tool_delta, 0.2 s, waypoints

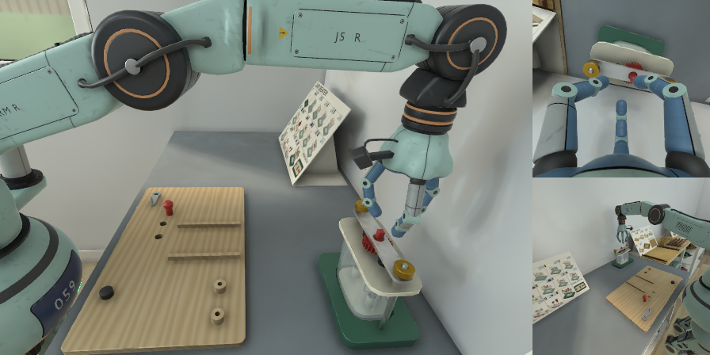R 215 267 359, 1 100 0, 20 -1 98, 41, tips 0 -29 146, 25 14 146, -25 15 146. Base. Camera 492, 2 49 87, 100 -4 0

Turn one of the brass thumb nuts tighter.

R494480501500500451499t500500500i500499500m500500500 B500500500
